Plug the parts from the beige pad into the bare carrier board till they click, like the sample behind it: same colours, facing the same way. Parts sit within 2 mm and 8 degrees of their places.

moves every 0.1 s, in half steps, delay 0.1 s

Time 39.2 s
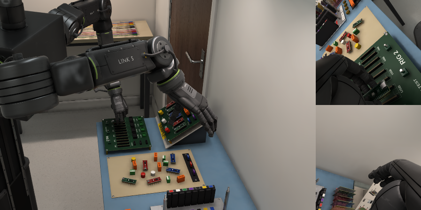C532 R522628432500600500597500476081t513490603i518589604m503590605r489590602l476588586e445576384 L461735589507599513466490594017t513477605i520448606m505447605r492465550l482466545e442616611

L446498531488522495500
L468502532488518495500e492514500
L493506524492512498500e494516498
Re502500498 L511512515494508500500e518520493
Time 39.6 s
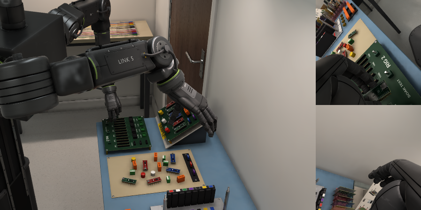C532 R522628432500600500597500476081t513490603i518589604m503590605r489590602l476588586e445576384 L455735593511599506476497597017t513478605i520449606m505447605r492465550l482466545e441617611

L525512513496506500500
Re502498502 L529510514496506498500e547518483
L531510516498506500500e555516481
L529518514498506502500e568526472
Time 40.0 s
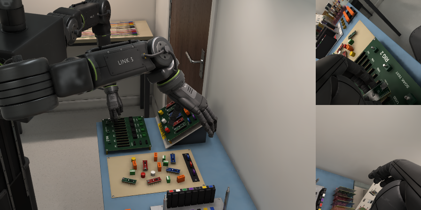C532 R522628432500600500597500475081t513490603i518589604m503590605r489590602l476588586e444578385 L457737595513599504479499598017t513478605i520449606m505447605r492465550l482466545e441620611

L529534512e570540468
L529528516e558534473
hold
hold
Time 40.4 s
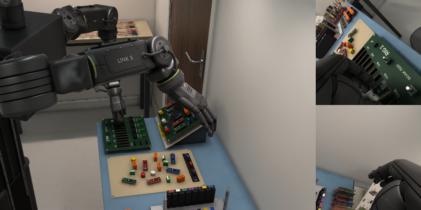C532 R522628432500600500597500476081t513490603i518589604m503590605r489590602l476588586e444576385 L462741596513599502481501598017t513478605i520449606m505447605r492465550l482466545e451625607

hold
hold
hold
L498502500498494502500
